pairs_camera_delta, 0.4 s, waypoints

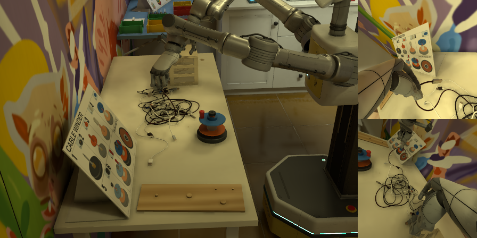R 30 -292 1766, 3 87 50, -81 32 -50, 30, tips 14 19 122, 16 82 124, 7 47 80, -11 43 71. L -68 -112 1472, 3 86 51, 55 -44 71, 0, tips 19 -49 123, 19 -61 124, 7 -49 68, -11 -46 60. Base. Camera 838, -3 -86 -50

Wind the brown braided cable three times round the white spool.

R: position x=+0 y=+0 z=+0 grip=-4 thumb thumb_x=+0 thumb_y=+1 thumb_z=+1 index index_x=+1 index_y=-3 index_z=-1 middle middle_x=+0 middle_y=+0 middle_z=+0 ring ring_x=+0 ring_y=+0 ring_z=+0 | L: position x=+31 y=-111 z=-4 rotation rx=+0.2 ry=+6.5 rz=+3.9 grip=+1 thumb thumb_x=+4 thumb_y=-27 thumb_z=-17 index index_x=+6 index_y=+25 index_z=-18 middle middle_x=+0 middle_y=+0 middle_z=+0 ring ring_x=+0 ring_y=+1 ring_z=+1
